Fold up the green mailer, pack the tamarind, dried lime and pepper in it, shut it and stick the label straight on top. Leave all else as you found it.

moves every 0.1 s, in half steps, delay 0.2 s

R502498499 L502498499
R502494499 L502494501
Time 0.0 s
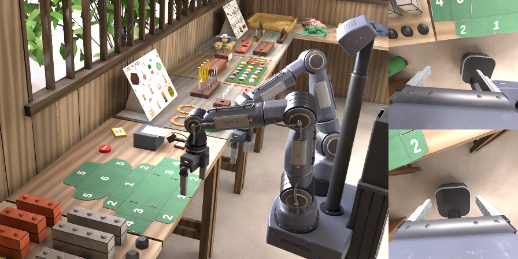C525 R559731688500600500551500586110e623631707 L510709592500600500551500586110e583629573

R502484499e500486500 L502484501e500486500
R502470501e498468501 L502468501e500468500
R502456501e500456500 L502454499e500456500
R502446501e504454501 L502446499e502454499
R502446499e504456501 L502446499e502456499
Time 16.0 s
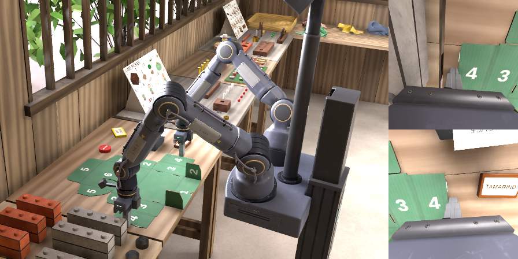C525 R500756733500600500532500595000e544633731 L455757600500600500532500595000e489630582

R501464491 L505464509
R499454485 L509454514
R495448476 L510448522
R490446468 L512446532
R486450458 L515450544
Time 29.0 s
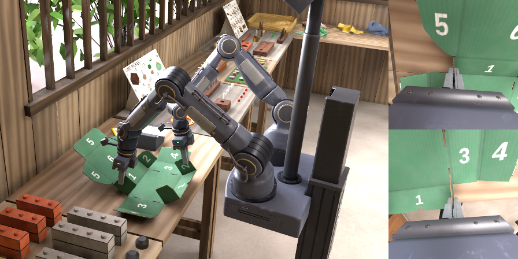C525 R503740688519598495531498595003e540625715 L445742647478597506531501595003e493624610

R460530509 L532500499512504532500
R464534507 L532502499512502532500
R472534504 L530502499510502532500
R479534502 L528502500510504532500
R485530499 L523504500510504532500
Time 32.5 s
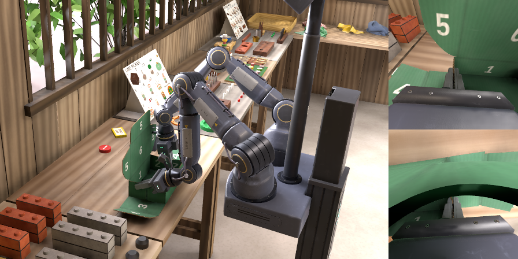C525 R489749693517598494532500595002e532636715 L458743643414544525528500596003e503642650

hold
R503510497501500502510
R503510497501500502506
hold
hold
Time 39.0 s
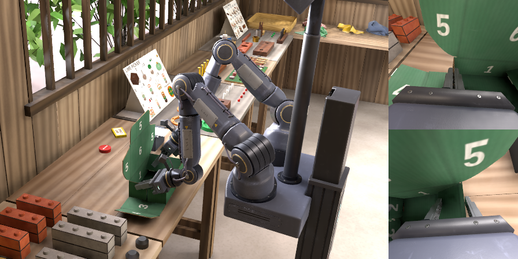C525 R474745691443582510528508596056e535625694 L458743643413543525528500596003e503642650

R506520515e486518497
R505512513502500499500e492510512
Re496506506
hold
hold
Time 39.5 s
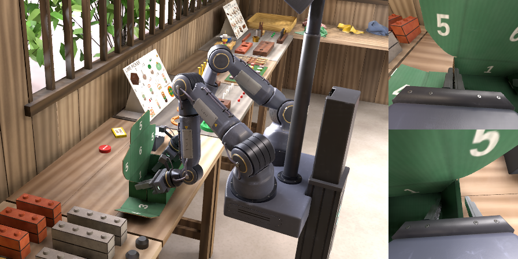C525 R474750694445582516528500596056e532628690 L458743643413543525528500596002e503643650

R501500504500500500460
R503500507500500500460
R505500513500500500460
R504498516
R504498511
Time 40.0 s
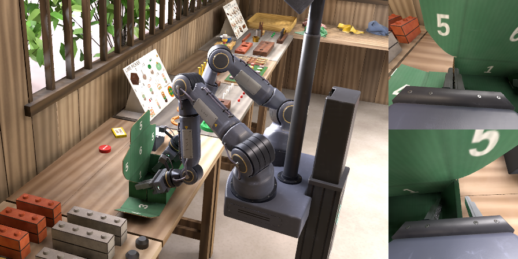C525 R474750695445582516528500596051e532628692 L459743643414543526529500596002e503643650

R504498509500500500460
R504496509503502501469
hold
hold
R502500506502500499500
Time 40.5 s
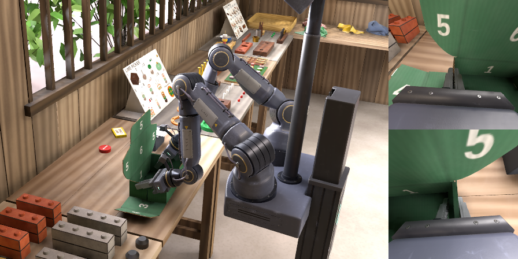C525 R475749696445582515528501596021e532627694 L459743644414543527529500596003e503643650

hold
hold
hold
hold
R503506497507500497497
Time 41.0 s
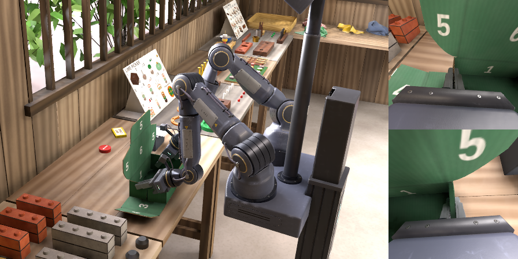C525 R475749697445582516528500596009e533627694 L459743643414543526529500596002e503643650

R504510499515500494500
R504514500519500495500
R503520501521502494508
R503526501518502495508
R502528499509502496508
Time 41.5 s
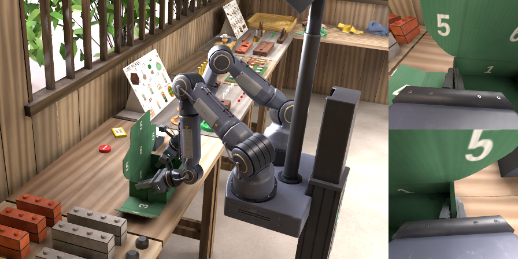C525 R475750698447581524528490596015e531628682 L459743643414543526529500596002e503643650

R504532499
R502532499504502499508
R502530499
hold
R499528498
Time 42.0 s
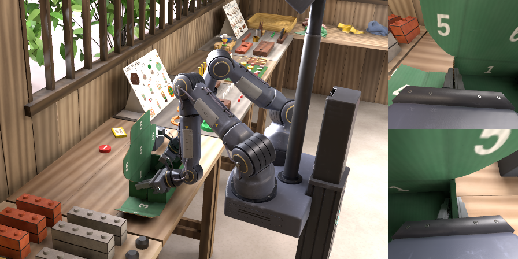C525 R475752698450583525528488595017e530630678 L459743643413543526529500596002e503643650

hold
hold
R499516496491500510504 L499504498501500504510
R498506494478500515500 L499500498501500504506
R499504498482500515500 L499486498
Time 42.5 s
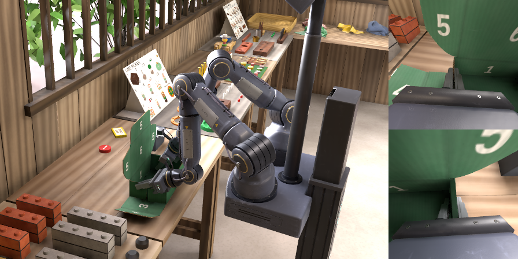C525 R475752697450584520528493596016e531630681 L459743643414543526529500596002e503643650

R501504502 L499468498
R500508500500496506504 L502448499
L501442497500500500500
R502508499501498504504 L500464496499500498500
hold
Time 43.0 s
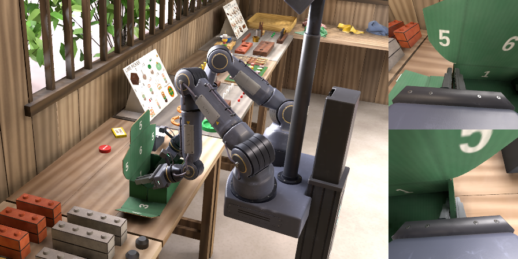C525 R475752697446583516528500596010e531629693 L459734643413542526529500596007e506633646

R503508501501500504504
hold
L502498499
hold
R502498499500500500500
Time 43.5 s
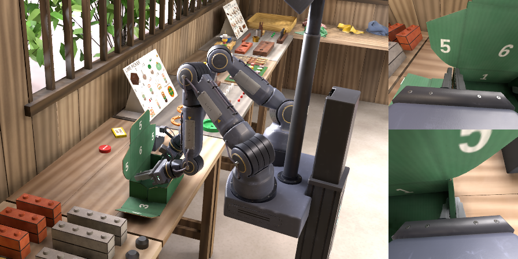C525 R475752697446583515528500596009e531629693 L458732643413543526529500596007e507631645

hold
hold
hold
hold
R500504500501500504500 L496496474497502480500
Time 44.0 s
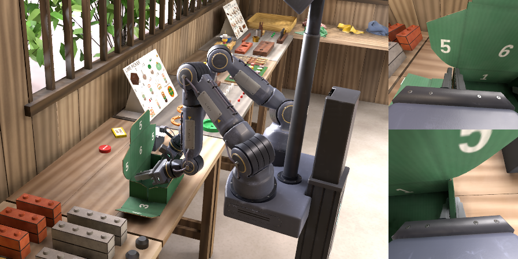C525 R475752697446583515528500596009e531629693 L458732643413543526529500596007e507631645

R503508501 L492492445494504457500
R502508499504500505500 L491490426493504447500
L494494427493504447500
L496498429493504447500
L497502430491504448500
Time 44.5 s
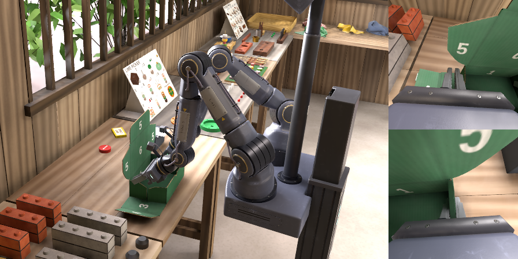C525 R475752697446583516528500596009e531629693 L457731630433569526531494595007e508613619

L499506441493504458500
L499506451493504466500
R504508499501500504500 L501508459493502471500
L498508456492502469500
L499510447492502462500
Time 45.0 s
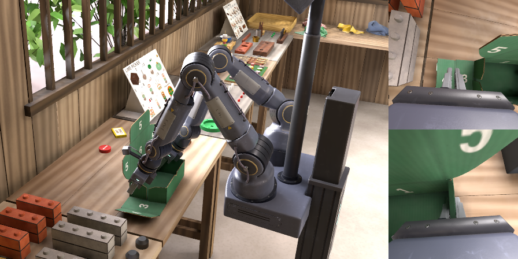C525 R475752697446583516528500596009e531629693 L455732615463590522530489595007e508609584

L499508441495504459500
L500510438495504453500
L501518440495504453500
L502552461496502467500
L505588485
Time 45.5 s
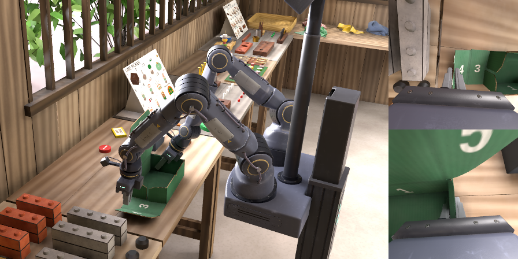C525 R475752697446583516528500596009e531629694 L454736599502598517528483595007e502620565

L509588507501500497500
L509560518504500500500
L511514530506500500500
L514478542510500498500
L514462542512500498500
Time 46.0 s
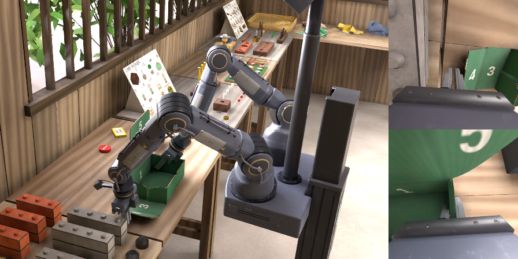C525 R475752697446583516528500596009e531629694 L455752601506598520527479594007e493632565

L515466539513500495500
L513474540513500495500
L513478540514500497500
L514482542514500497500
L514490542516500496500
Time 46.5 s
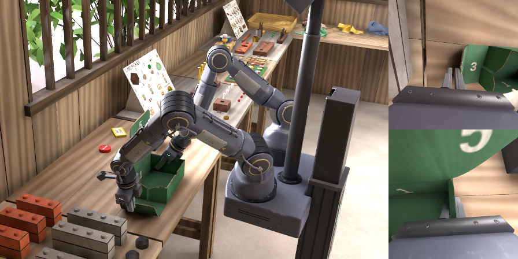C525 R475752697446583516528500596009e531629694 L458744611509595531526468591006e495629563

L513508534523502493500
L509524524529500491500
L505522513521500494500
hold
R503508501
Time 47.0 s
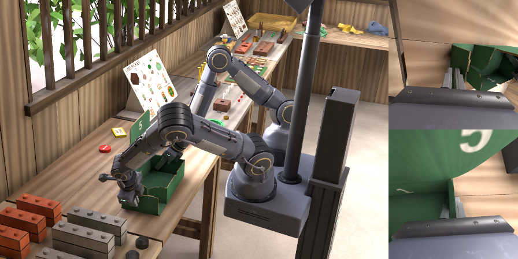C525 R475752697446583516528500596009e531629694 L460746618514587547524451584007e493638556

L503500501
hold
R503508501500500504490 L503500501500500500540
R503508501495500504500 L503500501500500500540
R503508503493500505500 L503500503504500499540
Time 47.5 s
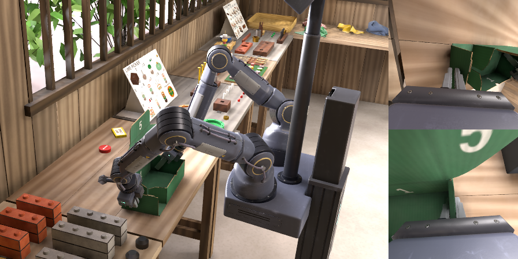C525 R475752697446582515528500596009e531629694 L460746619514587548524450583007e493638556

R503508503489500506500 L505504507511500496540
R503508503489500506500 L507508512519500495532
L507512519525500493500
L509510522527500492500
L509506524527500492500
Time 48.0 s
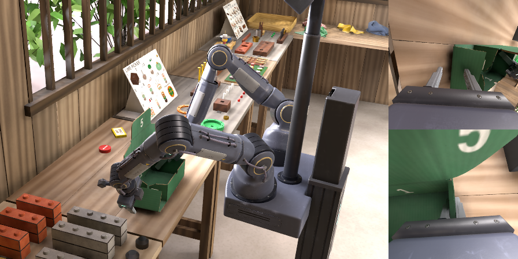C525 R475751697444582510528507596009e532630702 L461748621517579559522439576056e493645550

L510500526526500494500
L509496529521500494500
L511490528514500497500
R502508499503500503500 L509482524507500497500
R502508499507500502500 L507474523504498500500
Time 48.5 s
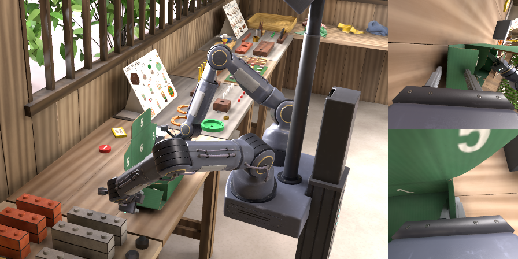C525 R475751697444582511528507596009e532630702 L463748627521565573518424562056e492657544

R502510499509500501500 L504472526501490508500
R502508499507498502500 L502472533499484515500
R502508499507498502500 L502474538498482518500
L502480538494482519500
L502482540489482521500
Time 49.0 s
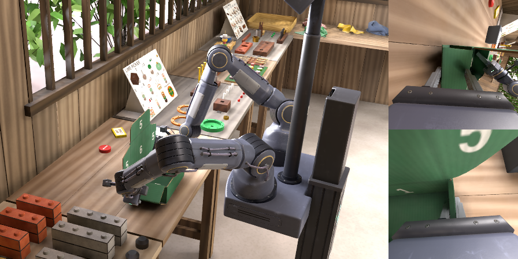C525 R475752697446583515528501596009e531629695 L463741634509565575518424563057e495651544

L501482542484482521500
L502482544481484524500
L503488542478484526500
L499500532472486528500
L496508523466488530500
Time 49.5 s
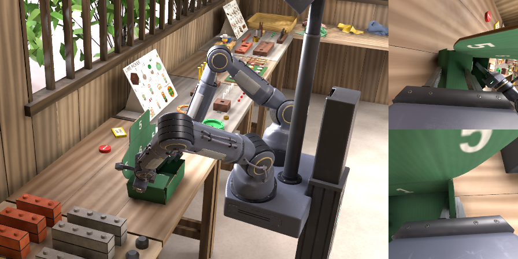C525 R475752697446583516529500596009e531629694 L464738644485575565522439576057e494637557

L494512513463490531500e501434647
L493514509459492533500e506452650
L491522505457492533500
L491528504456494536500
L494532500460496530500
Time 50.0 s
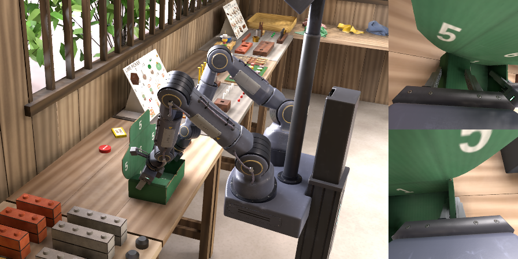C525 R475752697446583516529500596009e531629694 L462741648458583536527473593057e493622593

L496534495467498519497
L498532490479500508500
L499526485
L497516486
hold
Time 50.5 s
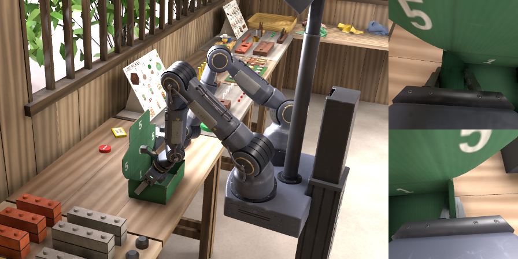C525 R475752697446583516528500596009e531629694 L461749647445582516528500596054e494625616

hold
L502500499
hold
L502500499500500500503
hold
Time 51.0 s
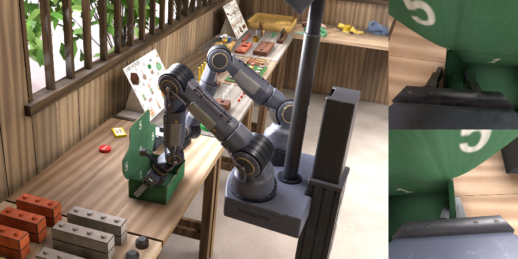C525 R475752697446582516528500596009e531629694 L461750646445582516528500596054e493626615

hold
L500500496500500500460
L499500492500500500460
L498500488498500501460
L496498484499500503460
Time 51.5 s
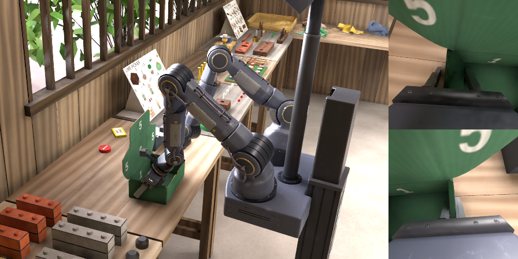C525 R475752697446583515528500596009e531629694 L461750645446582517528499596058e492626614

L498498488
L496498491500500500460
R503508501 L497498493500498500469
hold
hold
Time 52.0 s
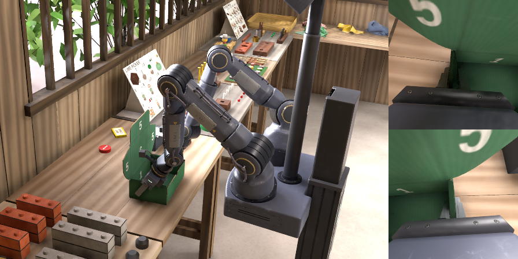C525 R475752697446583515527501596009e531629694 L460750644446582517528499596017e492626612

hold
hold
hold
hold
hold
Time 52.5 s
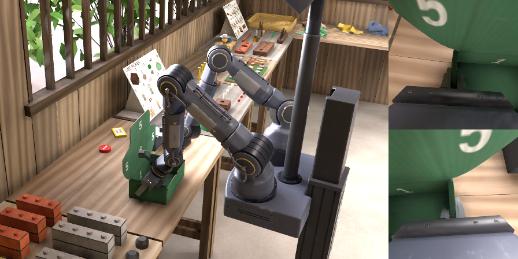C525 R475752697446583515527501596009e531629694 L460750643445582516528500596009e492626612

L500502500493500503508
L500504500485500506500
L500510496481500505500e511508551
L500514496477498507500e512514560
L500520496481498505508e505520554
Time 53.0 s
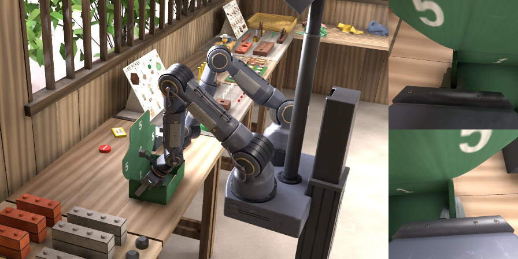C525 R475752697446583515528500596009e531629694 L459750643444582512529505596011e493626616

L501528497489498504508e495528536
L501534497494498502508e487532527
L502534499497500503508
L500530500
L500528500
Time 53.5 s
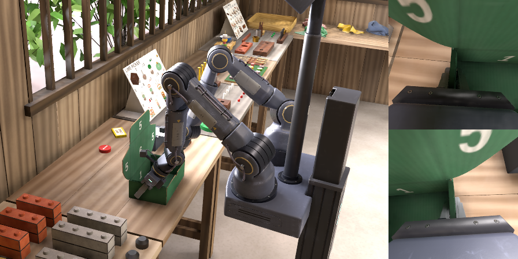C525 R475752697446583515528500596009e531629694 L460752642444582506528512595017e494627622

hold
hold
R503508503501500504540 L498526501499500509540
R503508503501500504540 L498526501499500509540
R503508503501500504540 L498526501499500509536
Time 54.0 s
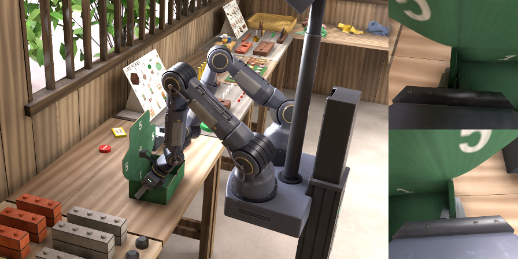C525 R475752697446583515528500596009e531629694 L460753642445583505528512595030e495627622

R503508503501500504540
R503508503501500504540
R503508503501500502531
hold
hold
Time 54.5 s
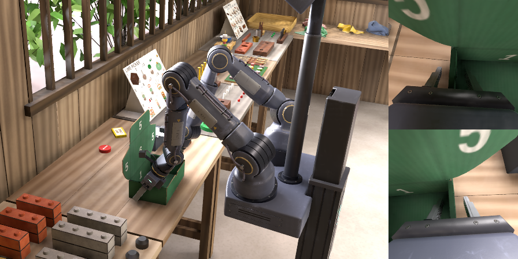C525 R475751697446582516528500596064e531629693 L460753642446584505528512595066e495627623

R503508501
hold
R503492501 L496500501
R503462501 L496460501
R503430501 L496422500
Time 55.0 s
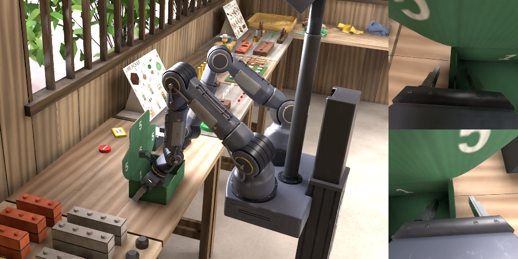C525 R475751697446583516528500596075e531629693 L460752642446584505528512595066e495627622

R504414499 L503406501
R504420499 L504416500
R502432499 L501430502
R512450519503488497500 L499450481502500499500
R531468554505466492500 L498468443504500494500
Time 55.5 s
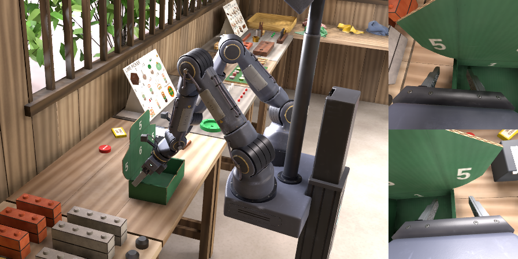C525 R475731697445582515527500596075e543615685 L459731642442582505528514595066e510611618

R548484587506452487500 L499482413505500490500
R553488595506448487500 L501488408506500487500
R555488593508446486500 L500488406506498487500
R555488595507444485500 L500486406506498487500
R550492597507444485500e554512586 L500486406506500487500
